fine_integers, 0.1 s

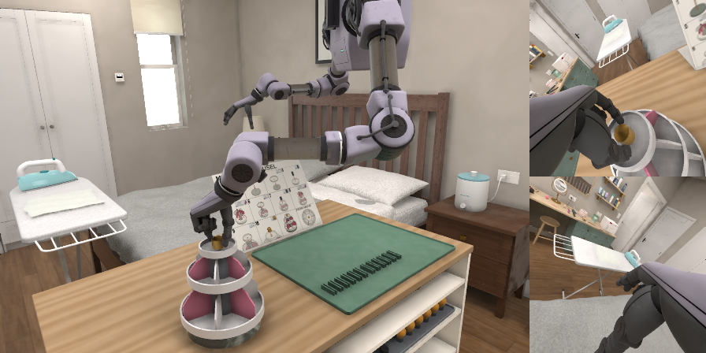R 438 -412 404, 19 2 -98, 98 -7 19, 96, tips 15 -12 123, 26 105 124, 5 106 125, -16 106 122, -40 102 103. L 446 406 235, -1 0 -100, -85 52 1, 20, tips 14 -22 125, 23 -71 126, 5 -44 67, -12 -41 60, -27 -38 54. Base. Camera 318 1201 603, 1 -96 -26, -100 0 -4
43848,-41174,40360,22067,20561,2273,9600,1502,-1208,12305,2592,10543,12443,500,10634,12532,-1610,10619,12174,-3972,10202,10318,44630,40554,23530,15338,-27316,-112,2011,1422,-2234,12462,2261,-7089,12590,500,-4401,6743,-1151,-4096,6028,-2733,-3849,5398,0,0,0

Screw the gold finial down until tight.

43883,-41193,40369,22043,20584,2245,9600,1499,-1201,12307,2592,10539,12445,500,10631,12533,-1610,10615,12175,-3972,10200,10320,44564,40574,23506,21491,-22866,-26,2065,1517,-2149,12463,2224,-7049,12582,500,-4347,7277,-1154,-4009,6511,-2747,-3747,5771,-4,-2,0
